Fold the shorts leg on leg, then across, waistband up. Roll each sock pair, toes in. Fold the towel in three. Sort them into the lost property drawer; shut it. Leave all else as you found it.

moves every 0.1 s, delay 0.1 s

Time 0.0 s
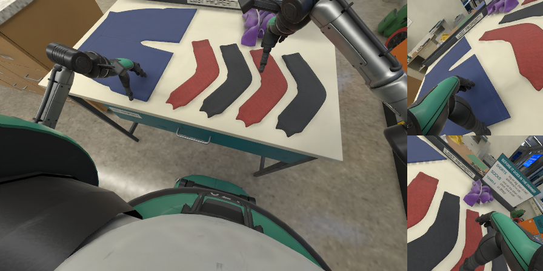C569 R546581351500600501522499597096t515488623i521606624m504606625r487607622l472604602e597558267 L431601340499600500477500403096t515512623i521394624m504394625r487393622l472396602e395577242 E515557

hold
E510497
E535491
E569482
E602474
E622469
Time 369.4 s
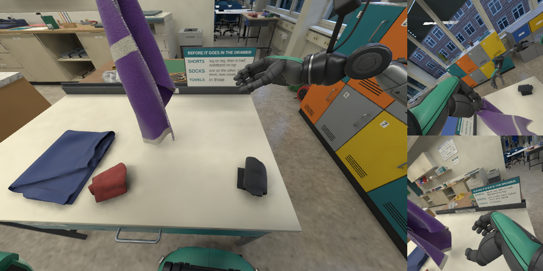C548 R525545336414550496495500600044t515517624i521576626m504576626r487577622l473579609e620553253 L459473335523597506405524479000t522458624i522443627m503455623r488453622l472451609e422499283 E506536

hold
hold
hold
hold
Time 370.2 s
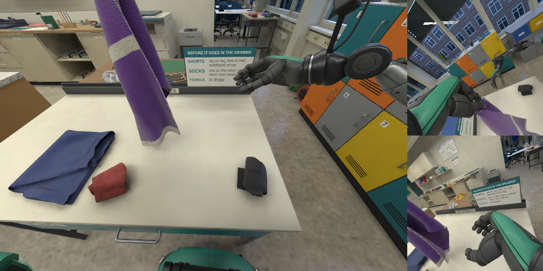C548 R525545336414550496495500600044t515517624i521576626m504576626r487577622l473579609e620553253 L459473335523597506405524479000t522458624i522443627m503455623r488453622l472451609e422499283 E506536

hold
hold
hold
hold
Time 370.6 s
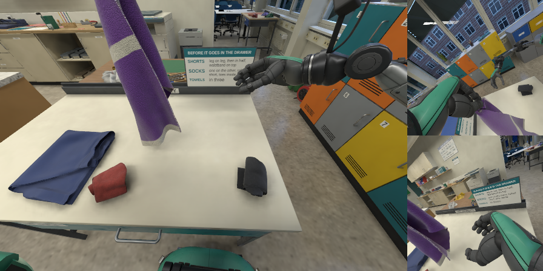C548 R525545336414550496495500600044t515517624i521576626m504576626r487577622l473579609e620553253 L459473335523597506405524479000t522458624i522443627m503455623r488453622l472451609e422499283 E506536

hold
hold
hold
hold
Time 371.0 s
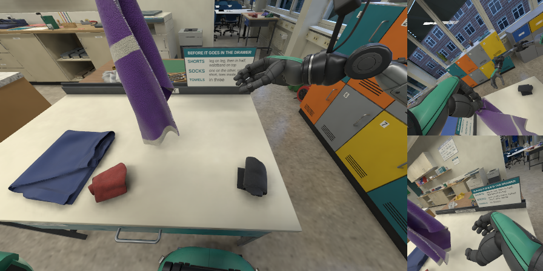C548 R525545336414550496495500600044t515517624i521576626m504576626r487577622l473579609e620553253 L459473335523597506405524479000t522458624i522443627m503455623r488453622l472451609e422499283 E506536

hold
hold
hold
hold
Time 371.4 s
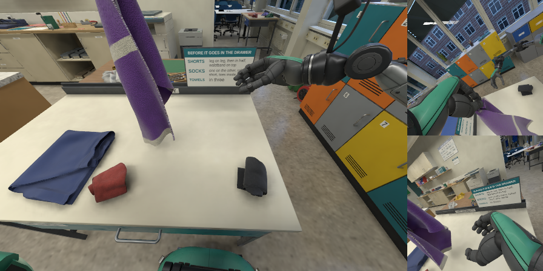C548 R525545336414550496495500600044t515517624i521576626m504576626r487577622l473579609e620553253 L459473335523597506405524479000t522458624i522443627m503455623r488453622l472451609e422499283 E506536

hold
hold
hold
hold
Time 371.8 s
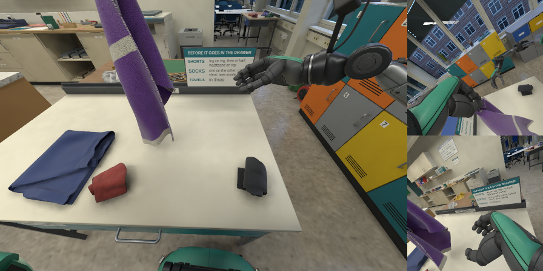C548 R525545336414550496495500600044t515517624i521576626m504576626r487577622l473579609e620553253 L459473335523597506405524479000t522458624i522443627m503455623r488453622l472451609e422499283 E506536

hold
hold
hold
hold
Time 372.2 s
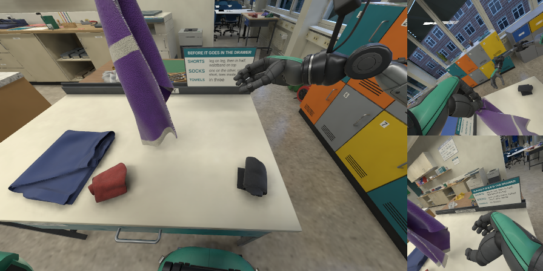C548 R525545336414550496495500600044t515517624i521576626m504576626r487577622l473579609e620553253 L459473335523597506405524479000t522458624i522443627m503455623r488453622l472451609e422499283 E506536

hold
hold
hold
hold
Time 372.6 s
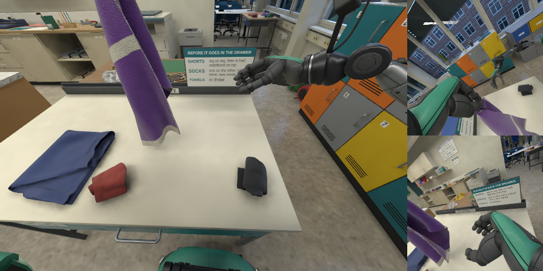C548 R525545336414550496495500600044t515517624i521576626m504576626r487577622l473579609e620553253 L459473335523597506405524479000t522458624i522443627m503455623r488453622l472451609e422499283 E506536

hold
hold
hold
R500501500t500498501i500502500m500502500r500502500l500502500
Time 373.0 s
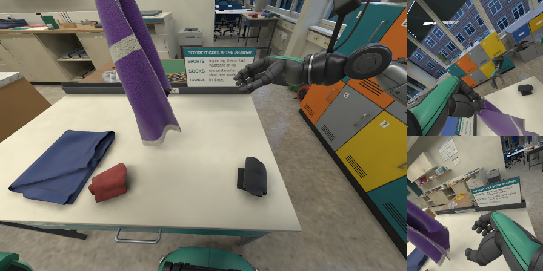C548 R525545336414550496495500600044t515517624i521576626m504576626r487577622l473579609e620553253 L459473335523597506405524479000t522458624i522443627m503455623r488453622l472451609e422499283 E506536

R499504499500501500500t500497501i500503500m500503500r500503500l500503500 L500499499500498499500
R498506499t500498500 L500499499500496499500
R497508499500501500500 L499499499500495500500
R496510498500501500500 L500499499500494500500
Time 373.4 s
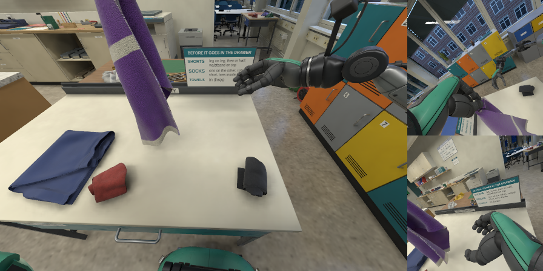C548 R525547336414550497496500600049t515515625i521579626m504579626r487579622l473582610e620553252 L459473335523597506406524475000t522458624i522443627m503455623r488453622l472451609e421500283 E506536

R496512498500502500500 L500500499500493499500
R496512498 L500500499500493499500
R496512498500502499500 L500499499501493500500
R496512498 L500499499500492500500
